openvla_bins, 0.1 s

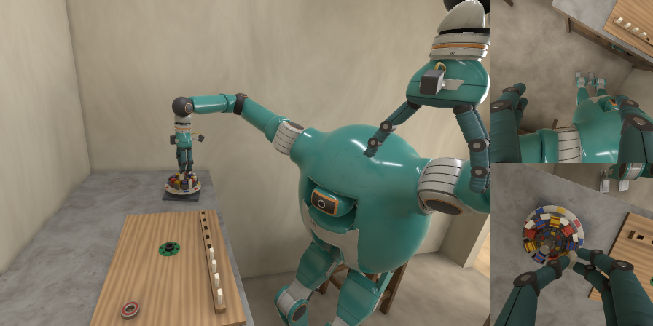R -238 22 933, -7 94 33, 56 31 -76, 6, tips 0 -11 146, 12 16 146, -12 9 147. L 270 0 375, -8 94 34, -60 -32 73, 126, tips 0 75 145, 12 -74 147, -12 -74 147. Base. Camera 1286, 8 -94 -34

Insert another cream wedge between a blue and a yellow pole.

128 128 128 127 127 129 0 128 128 128 128 128 128 128 128 128 128 128 128 128 128 128 255 128 128 128 128 128 128 128 128 128 128 128 128
